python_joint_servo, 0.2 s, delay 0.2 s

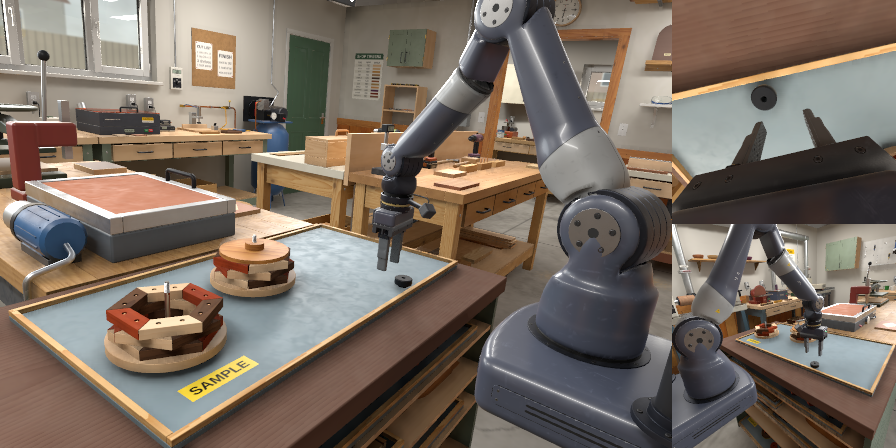R joints 14 40 96 1 42 -22, 473 -102 947, 2 0 -100, -13 99 0, 56. Torso joints 585. Base. Camera -12 725 1286, 59 -76 -27, -78 -63 7
arm.servo_j([0.246, 0.706, 1.683, 0.012, 0.736, -0.385])
arm.gripper.move(0.056)
torso.move(0.585)
base.move(0.000, 0.000, 0.000)

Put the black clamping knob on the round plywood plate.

arm.servo_j([0.332, 0.755, 1.750, 0.013, 0.621, -0.532])
